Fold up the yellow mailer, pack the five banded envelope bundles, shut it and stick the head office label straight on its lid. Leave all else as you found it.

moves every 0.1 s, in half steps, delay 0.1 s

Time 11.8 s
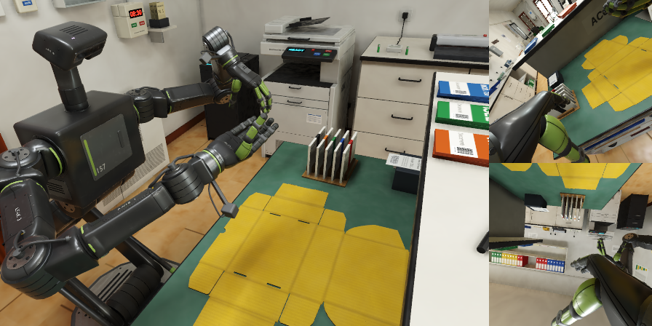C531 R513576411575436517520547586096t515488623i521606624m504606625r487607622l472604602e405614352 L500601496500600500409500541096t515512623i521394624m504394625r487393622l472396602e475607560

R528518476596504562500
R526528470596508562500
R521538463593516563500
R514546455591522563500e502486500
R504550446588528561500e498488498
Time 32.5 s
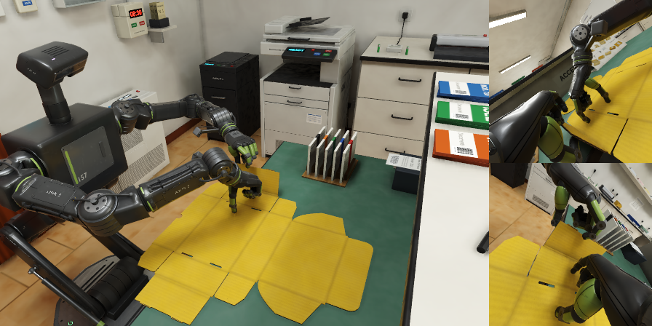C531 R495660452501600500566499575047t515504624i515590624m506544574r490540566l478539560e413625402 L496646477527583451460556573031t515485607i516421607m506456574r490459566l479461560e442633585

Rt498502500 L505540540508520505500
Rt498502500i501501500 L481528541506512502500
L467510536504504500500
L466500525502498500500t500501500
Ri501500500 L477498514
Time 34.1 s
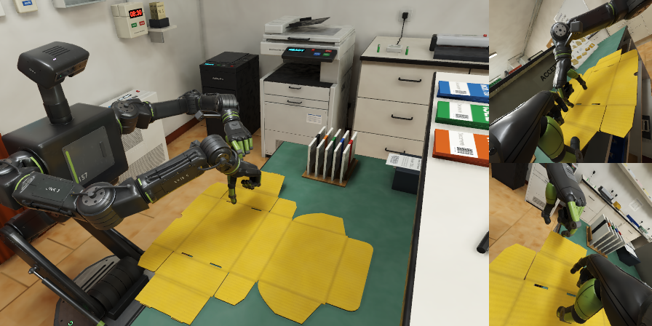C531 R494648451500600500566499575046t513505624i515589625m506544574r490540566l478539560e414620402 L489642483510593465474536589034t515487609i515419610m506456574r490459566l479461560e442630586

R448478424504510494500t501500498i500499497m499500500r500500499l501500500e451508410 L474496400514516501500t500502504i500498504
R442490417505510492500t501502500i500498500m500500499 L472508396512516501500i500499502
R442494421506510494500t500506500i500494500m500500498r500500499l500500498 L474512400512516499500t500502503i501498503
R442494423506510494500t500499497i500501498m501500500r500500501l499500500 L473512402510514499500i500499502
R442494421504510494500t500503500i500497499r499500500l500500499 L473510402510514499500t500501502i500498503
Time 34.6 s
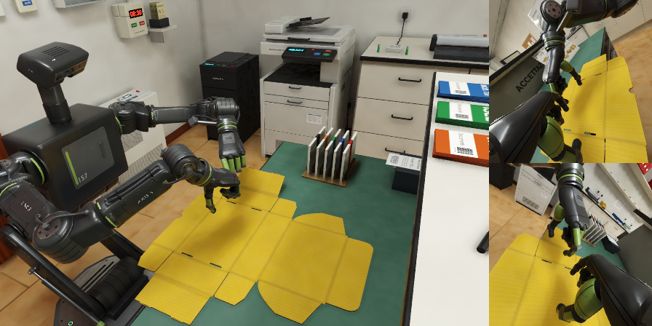C531 R481643430507600505573492568038t515510623i515583624m506544573r490540565l479539559e400622380 L483643456504597477489523597038t515490614i515416615m506456574r490459566l479461560e459631560

R444494417504510494500t500494499i500504496r500500501l500500501 L474510400510514499500t500501502
R444494417506512494500t500500496i500501497m500500501e422514444 L472512398512514499500t500501503i500498503
R444496419506512494500t500505498i500497500m500500499r500500499l501500500e422508450 L472512400512516501500
R442494423506510494500t500499497i500501497m499500500r500500501l501500500 L474510400510516501500t500502503i500497504
R444494425504508494500t500501498i501501500r500500501 L474510400510514499500
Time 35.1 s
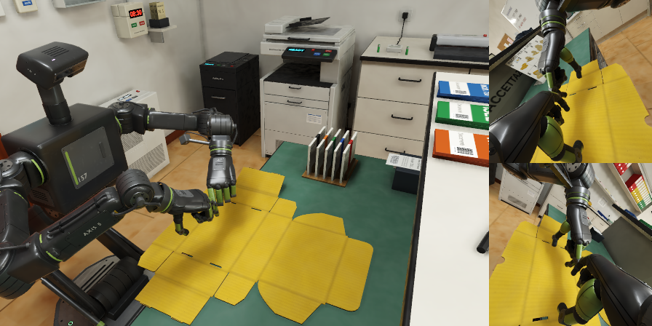C531 R466642407514599509580484558036t515511620i515582621m507544574r490540565l479539559e379627362 L476646429501599488503512599041t515492618i515414620m506456574r490459566l479461560e465629531

R444494421504510494500t500506499i501496499m500500499r500500499l500500499 L472510400510514499500t500503504i501496504
R446494422504510494500t500500497i500502497m500500501r500501500l500500501 L473512402510514499500i501497503e473474388
R444496423507510492500t500501498i500500499 L477514410510514499500t500502504i500499503
R439502427507510490500t500507499i500494499m500500499r500500499l500500499 L480520422508512499500t501501502i500501501
R433514437509512487500t500501494i500498493m501500500r500499500l501500500e390504490 L486526447504508498500t500501501
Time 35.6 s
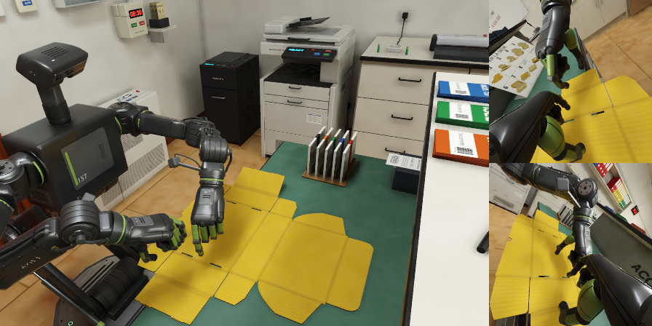C531 R451641385522597512583475549036t516512617i515582618m506543574r490541566l479539560e356630354 L469651402499600499517501599048t515496623i515409625m506456574r490459566l479461560e460623499

R426530450512514481500t500502497i500500499m501500500l500500499e370498498 L494528477
R428544466512512477500t500504499i500496499m500500498r500500498l500500499 L500530498
R439556479512508479500t500500494i500500494m499500501r500501500l500500501 L502530506
R459562487509506485500t500503499i501495497m499500500r500501500l501500500 L502526504500500500500
R485566493505504492500t500495497i500503495m500500502r500500502l500500501 L502520502
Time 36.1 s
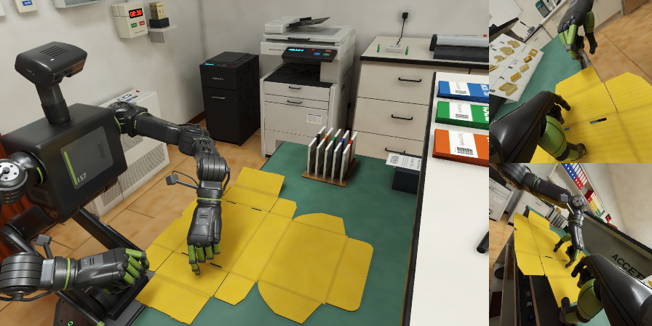C531 R433653373541589519581455537027t516518611i516576611m506543573r490540565l479539559e323628354 L468659397500600500519500598047t515496624i515410625m506456574r490459566l479461560e455625491

R506560500500502498500t500501500i500499500m501500500r500500501 L500516502
R523546508t500509497i501492497m500500497r500500498l500500498
R533528511500500500500t500500499i500500499m499500500r499500500l501500500
R541510511t500505498i501496497m500500499r500500498l500500499 L502516504i500498500
R539500511t500494498i499507499m500500502r500500501l500500501
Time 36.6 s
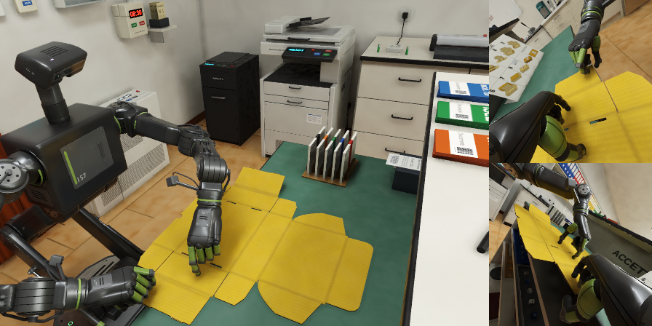C531 R438665374543588519581453535023t516520609i516573609m506543573r490540565l479539559e323632354 L468659397500600499520501598047t515497624i515412625m506456574r490459566l479461560e455626491

R531498508r500500501l500500501
R520498506
Li499497500
hold
hold
R504486500500504498500
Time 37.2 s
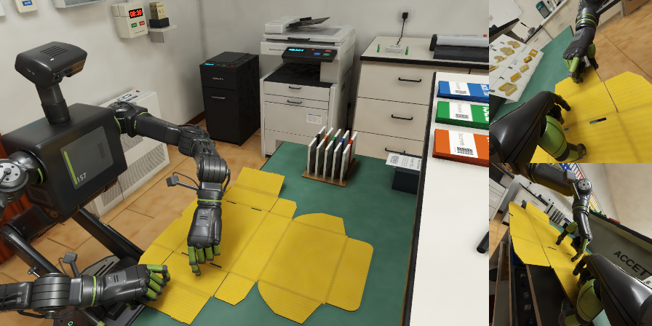C531 R443665376543588519581453535030t516516607i516578608m506543574r490540566l479539560e330636354 L468659397500600499520501598047t515496624i515411625m506456574r490459566l479461560e455626491

R506472498500508498500 Lt500499500
R508456501500512496500 Li500496499
R510446507502518494500
R513442515503520492500
R516444523503522492500
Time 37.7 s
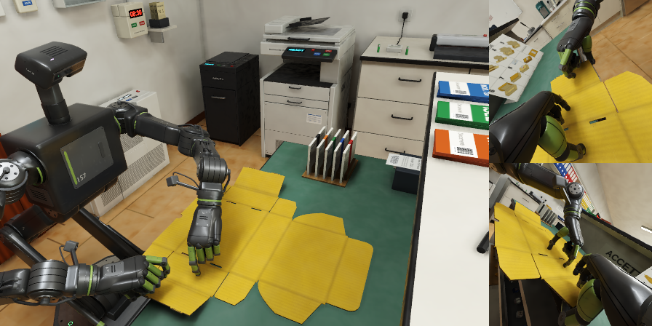C531 R445657376547587516582450527031t516515608i516578608m506543574r490540566l479539560e329633353 L468659397500600499520501598047t515496623i515411624m506456574r490459566l479461560e455626491

R520454532503522492500t500501499
R519464536501520492500e520498498
R511482519500510496500
R498502496500496500500t501502499 Li499496501
R488526477500486506500 Lt499500501
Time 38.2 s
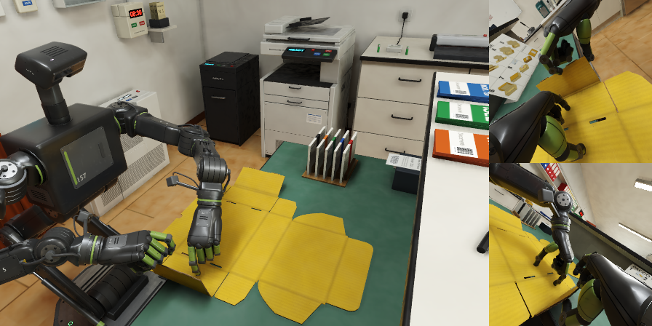C531 R449647382555583508582444513031t515515607i516579608m506543574r490540566l479539560e332631353 L468659397500600499520501598047t515496623i515411624m506456574r490459566l479461560e455626491

R480540468499480510500
R468534477499482508500 Lt498500500
R454522496
R453508510498498504500t501499500 Lt498499500
R463500513500502504500t500499500 Li501499500
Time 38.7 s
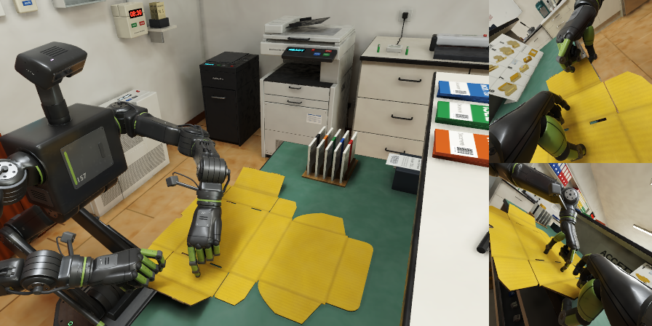C531 R441654377549586515582449524029t516517607i516579608m506543574r490540566l479539560e324628353 L468659397500600499520501598049t515497624i514409625m506456574r490459566l479461560e455626491

R479498508
Lt497499500i501500500
R502500502 Li501501500
hold
Li501501500
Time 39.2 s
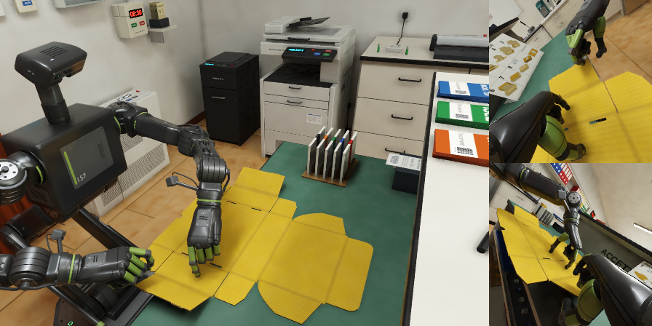C531 R436655378548587514583450523030t516516607i516579608m506543574r490540566l479539560e319625354 L468659397500600500519500598049t515496624i514408625m506456574r490459566l479461560e455626491

Li501502500
hold
R504498502 Li501503500
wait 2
Li501504501
hold
R506494504498502502500 L502508504
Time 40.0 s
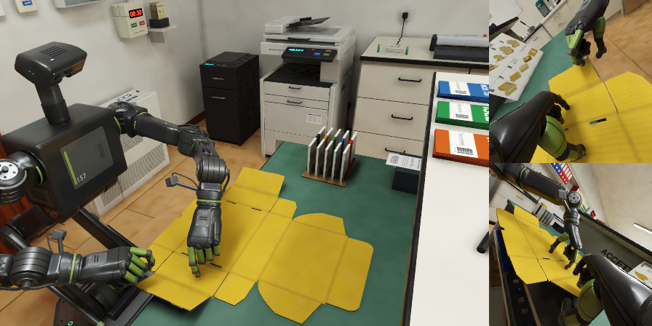C531 R436655378548587514583450523030t516516607i516579608m506543574r490540566l479539560e320626354 L468659397500600500519500598049t514497624i515409624m506456574r490459566l479461560e455626491

R511484511497504508500 L502488504i502504501
R519472519497510514500 L507466511t499500502i502503502
R528458530496516520500 L518448525500502500500t502502501i500499501
R533458547494522522500 L531452542500504500500t503505500i499494500
R535472567495528516500 L540474553498506500500
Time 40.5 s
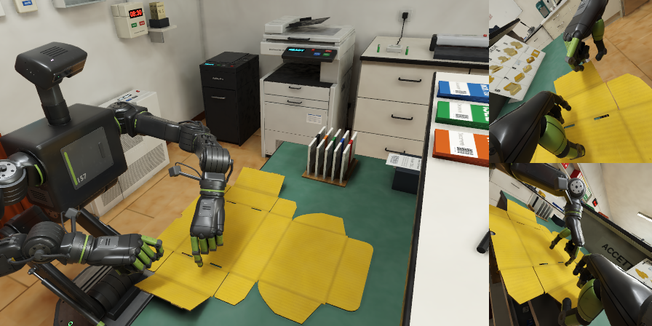C531 R441648383538592508591461516030t516516607i516579608m506543574r490540566l479539560e328627353 L471652400500600500520500598048t513497625i516411626m506456574r490459566l479461560e456623492

R538490579497534510500 L544492558498506500500t501506500i499494500
R537502587500534506500e621516511 L546500560500506500500i500496500e517498537
R535506591500534502500 L544498558t500505500i500495500
R533506591500534500500 L544498558502504500500
R525508594498532500500 L544498560502506500500t500505499i500495499
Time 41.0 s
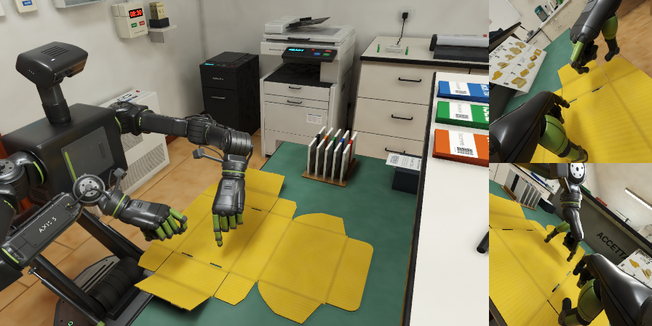C531 R451648405532595496594468487030t516516607i516579608m506543574r490540566l479539560e359632355 L483651416500600500525500597061t515505625i515401626m506456574r490459566l479461560e461622503

R511510595496528496500 L546498558500506500500
R499512596497524492500e605510564 L546500558500506500500t500505499i500496499
R490512598495522490500 L546500558500506500500i500497499
R487516593495520490500 L540502553500504500500t500503499i500497499
R490524583497516490500e577486574 L527514538
